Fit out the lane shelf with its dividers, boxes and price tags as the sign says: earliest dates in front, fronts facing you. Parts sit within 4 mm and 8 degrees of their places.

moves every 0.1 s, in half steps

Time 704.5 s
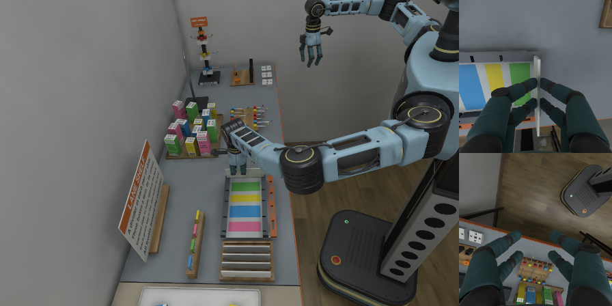C544 R572649542500600500525500403042t519471631i519529631m481529631r481471631e649601540 L486693423500599512507488599000t518511630i519497630m481498630r481511630e528619355

L501516498
L501512498
L501510498
hold
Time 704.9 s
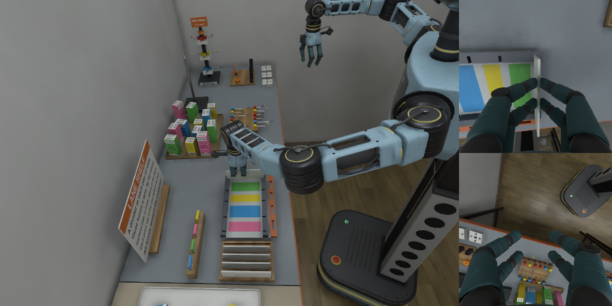C544 R572649542500600500525500403042t519471631i519529631m481529631r481471631e649601540 L486695423500599512507488599000t518511630i519497630m481498630r481511630e528620356

hold
hold
L501508498
L501514498
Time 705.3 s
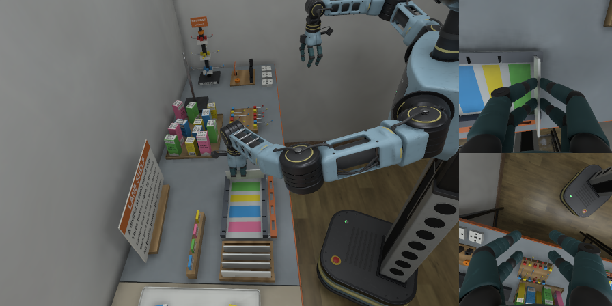C544 R572649542500600500525500403042t519471631i519529631m481529631r481471631e648601540 L486695423501599512507488599000t518511630i519497630m481498630r481511630e528620356

L501520498
L503522497
L503524497
L503522497
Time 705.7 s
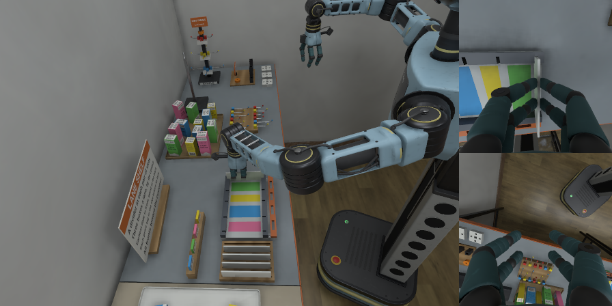C544 R572649542500600500525500403042t519471631i519529631m481529631r481471631e648601540 L486698423501599512507488599000t518511630i519497630m481498630r481511630e528621356

hold
L501512498
L501512498
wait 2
L501510498
L501506498t500483492i500525484m500525483r500474485
L501504498t500494498i500509496m500509495r500490496
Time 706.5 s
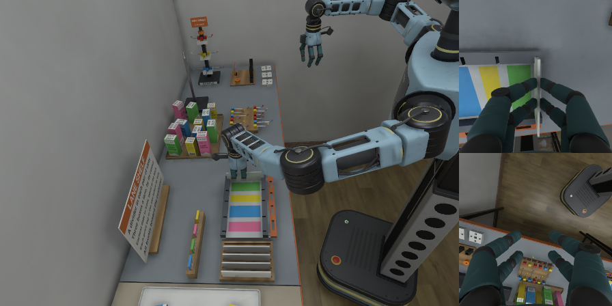C544 R572649542500600500525500403042t519471631i519529631m481529631r481471631e648601540 L486698423500599512507488599000t518510630i519497630m481498630r481511630e528622357

L501502498t500501500i500499500m500499500r500501500
Lt500503500i500497500m500497500r500503500
L501502498t500505500i500495500m500495500r500505500
Lt500507500i500487500m500486500r500507500
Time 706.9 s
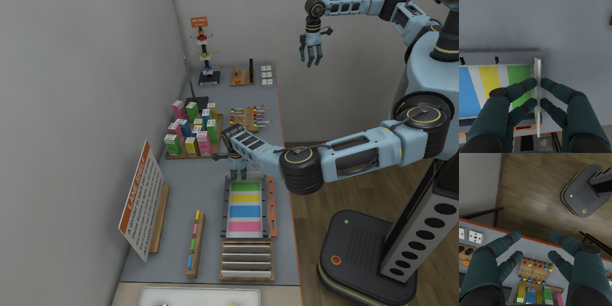C544 R572649542500600500525500403042t519471631i519529631m481529631r481471631e648601540 L486698423500599511507489599004t518514630i519494630m481494630r481515630e528622357

L503496497i500487501m500486501r500506501
L503486497t500502501i500491501m500490501r500501501
L503474497m500496501
L504452495497500500500
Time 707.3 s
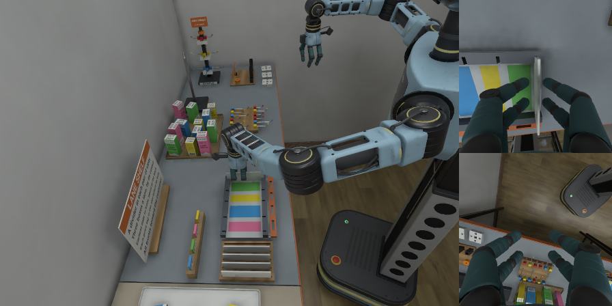C544 R572649542500600500525500403042t519471631i519529631m481529631r481471631e649601540 L486697423500599511507489599020t518519631i519483631m481482631r481519631e528621356

L508428491493500499500e497464495
L511408484487498500500e498452490
L515398479484498500500
L515410479484498500500
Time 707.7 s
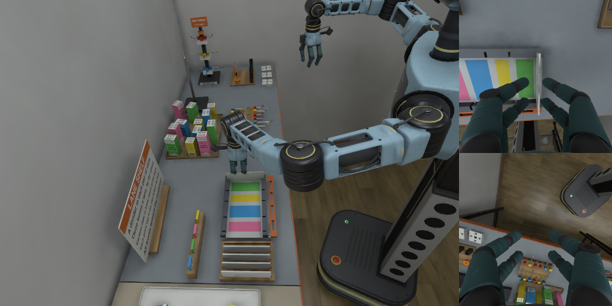C544 R572649542500600500525500403042t519471631i519529631m481529631r481471631e649601540 L487684421500600506506494600020t518518631i519482631m481482631r481518631e528615354

L514430483487498500500
L508458488490500499500
hold
L503492497
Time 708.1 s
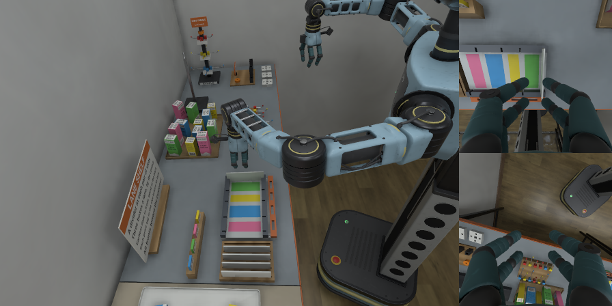C544 R572649542500600500525500403042t519471631i519529631m481529631r481471631e649601540 L489676419500600501506499600020t518518631i519482631m481482631r481518631e528611353

hold
hold
hold
B504499506
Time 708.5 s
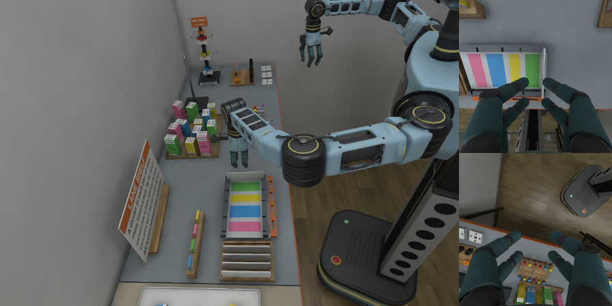C544 R572649542500600500525500403042t519471631i519529631m481529631r481471631e649601540 L489675419500600500506500600020t518518631i519482631m481482631r481518631e528611353

B510498516
B517497528
B524497539
B531496549
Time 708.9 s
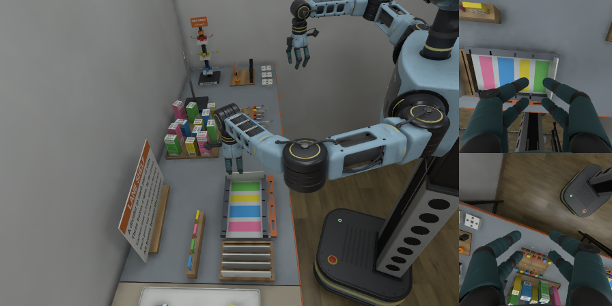C544 R558649540500600500532500405042t519471631i519529631m481529631r481471631e633601544 L484675412500600500499500600020t518518631i519482631m481482631r481518631e527611350

B536495558
B541495565
B545495572
B548494577
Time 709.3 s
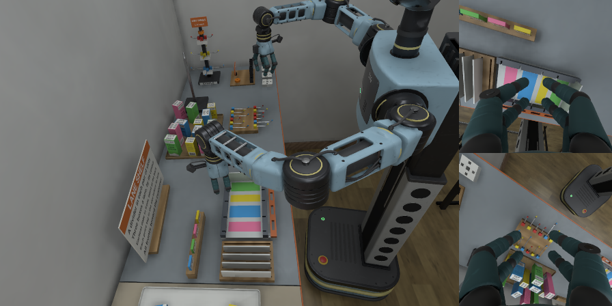C544 R521649532500600500550500413042t519471631i519529631m481529631r481471631e595601550 L472675392500600500480500598020t518518631i519482631m481482631r481518631e526611339

B549494580
B550495580
B550495580
B548495578
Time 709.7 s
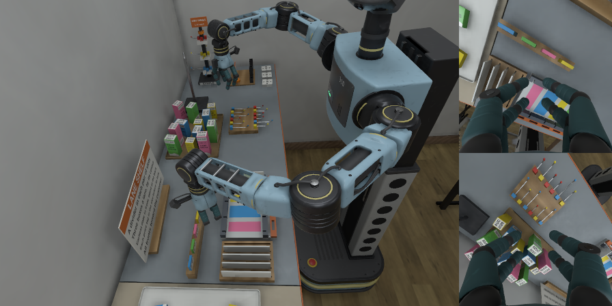C544 R472650509500600500571500429042t519471631i519529631m481529631r481471631e546601547 L462676361500600500455500589020t518518631i519482631m481482631r481518631e529611326

B546495574
B542495568
B538495561
B532495552
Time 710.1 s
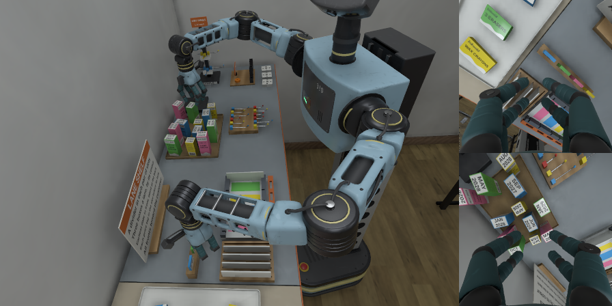C544 R442650484500600500583500444042t519471631i519529631m481529631r481471631e505601536 L461676338500600500438500579020t518518631i519482631m481482631r481518631e533611315

B526496543
B520497532
B513498521
hold
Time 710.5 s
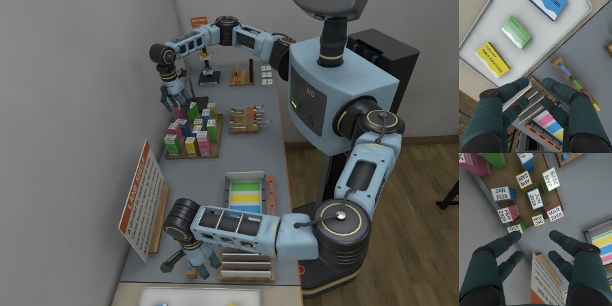C544 R430649472500600500587500452042t519471631i519529631m481529631r481471631e485601527 L461676327500600500432500573020t518518631i519482631m481482631r481518631e536611310

hold
hold
hold
hold
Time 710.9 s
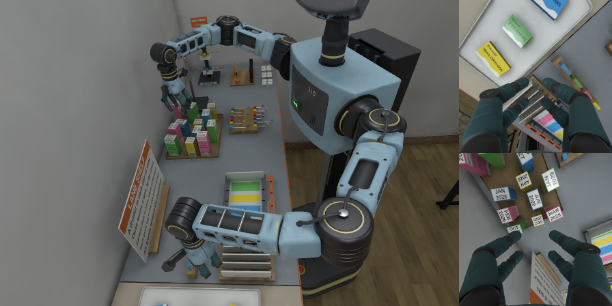C544 R431649473500600500587500451042t519471631i519529631m481529631r481471631e485601527 L462675328500600500432500573020t518518631i519482631m481482631r481518631e536611310

hold
hold
hold
hold
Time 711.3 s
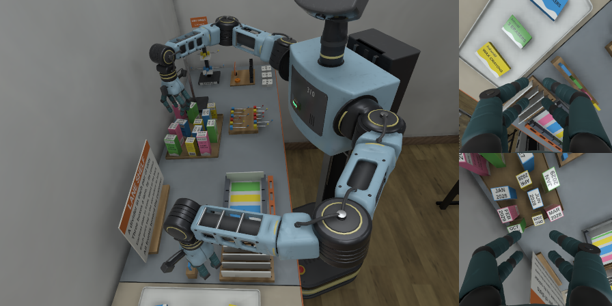C544 R431649472500600500587500451042t519471631i519529631m481529631r481471631e485601527 L462676328500600500432500573020t518518631i519482631m481482631r481518631e536611310

L512506510500510500500t500497499i500503499m500504499r500497499
L523516522500522500500t500489496i500516494m500516494r500484494
L543532542500542500500t500496499i500506498m500506498r500494498
L563544559500560500500t500489496i500517493m500517493r500483493
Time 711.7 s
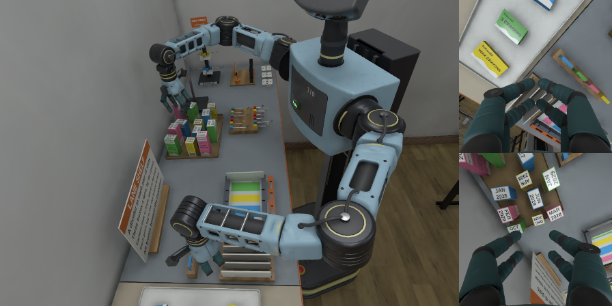C544 R430649472500600500587500451042t519471631i519529631m481529631r481471631e485601527 L465679331500600500443500582004t518512629i519491628m481491628r481509628e537611310

L580554576502576501500t500500501i500501501m500501501r500499501
L587560583502584501500t500491497i500512495m500513495r500488495
L587564583501582498500t500505503i500491505m500493504r500507504
L580562576501576498500i500491504m500493503r500507503
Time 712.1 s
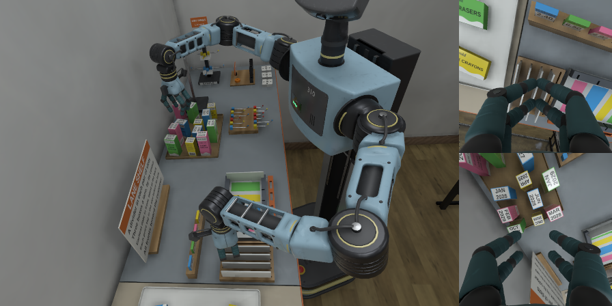C544 R431649472500600500587500451042t519471631i519529631m481529631r481471631e485601527 L477687342499600500478500598000t518509629i519495628m481494628r481507628e543614307

L561552558501558498500
L541538541503540500500
L523522522
hold
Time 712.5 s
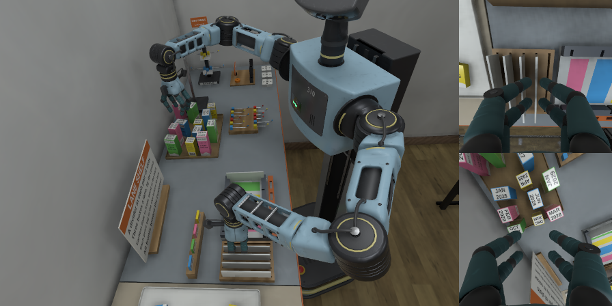C544 R431649472500600500587500451042t519471631i519529631m481529631r481471631e485601527 L485694350500600500505500600011t518514631i519487631m481487631r481513631e544617307

L506504502
hold
L503500500500500500500
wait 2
L500506500
L500512500
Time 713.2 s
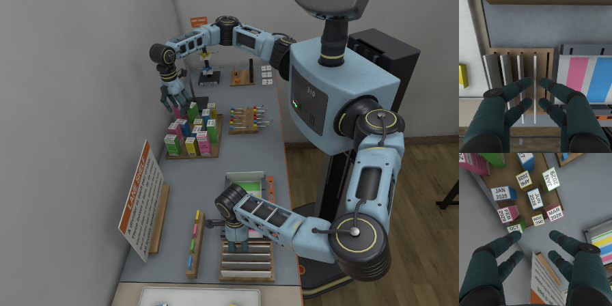C544 R431649472500600500587500451042t519471631i519529631m481529631r481471631e485601527 L485695351500600501506499600011t518514631i519487631m481487631r481513631e544617307

L499522502499500502500
L499526502t500495500i500505500m500505500r500496500
L499524502
L502516501t500494500i500505500m500505500r500496500
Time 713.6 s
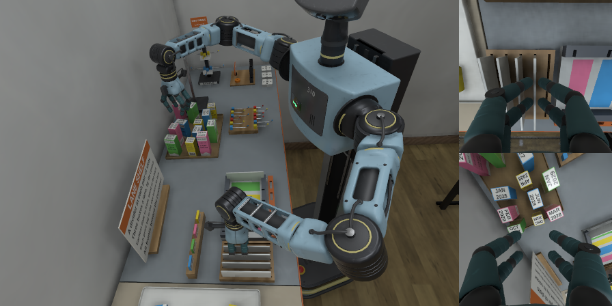C544 R431649472500600500587500451042t519471631i519529631m481529631r481471631e485601527 L484699351500600500506500600005t518510631i519489631m481490631r481511631e543619307

L503508500t500494500i500505500m500505500r500495500
L503504497t500499500i500501500m500501500
Lt500498499i500502499m500502499r500499500
Lt500489494i500517491m500517491r500486492
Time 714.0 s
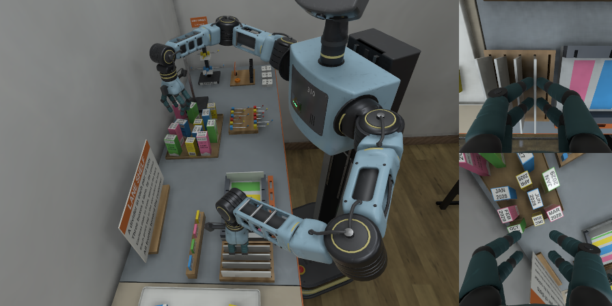C544 R431649472500600500587500451042t519471631i519529631m481529631r481471631e485601527 L484699351499600500506500600001t518508632i519491632m481491632r481508631e543619307

L503502497t500480488i500530481m500529481r500473482
Lt500475484i500536473m500536473r500466474
Lm500535474r500467476
Li500535474
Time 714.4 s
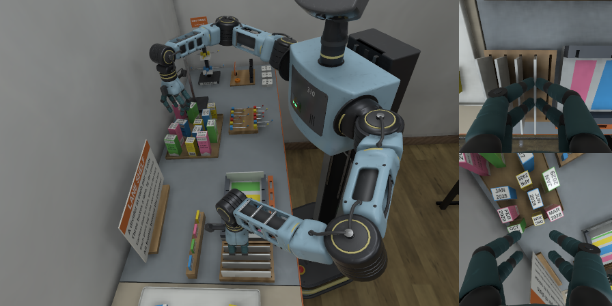C544 R431649472500600500587500451042t519471631i519529631m481529631r481471631e485601527 L484700350500600500506500600000t518506630i519493630m481493630r481506630e543619307

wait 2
L503492500
L502484501
L502466504
L502448510e494476500
